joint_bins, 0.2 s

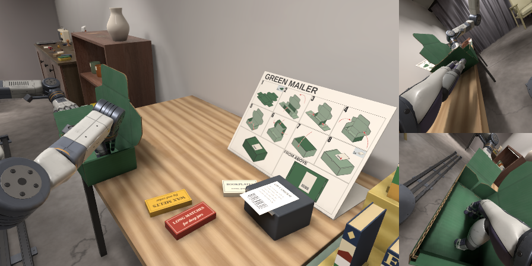R joints 23 36 -42 101 68 -67 -47, 446 -111 817, 1 0 -100, 12 99 0, 70, tips 15 4 124, 21 89 126, 4 89 125, -13 90 122, -27 90 109. L joints 8 41 -17 84 107 -76 -91, 431 223 818, 2 -46 -89, -4 89 -46, 29, tips 56 -104 75, 27 -143 97, 5 -153 103, -18 -145 97, -39 -121 87. Torso joints 754. Base. Camera 209 -900 1293, 56 70 -44, 78 -63 0

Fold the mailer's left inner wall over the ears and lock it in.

128 128 128 128 128 128 128 191 128 128 128 128 128 128 128 128 128 128 128 128 128 128 128 144 124 120 125 122 121 135 81 128 128 128 128 128 128 128 127 127 128 128 128 128 128 128 128 128 128 128
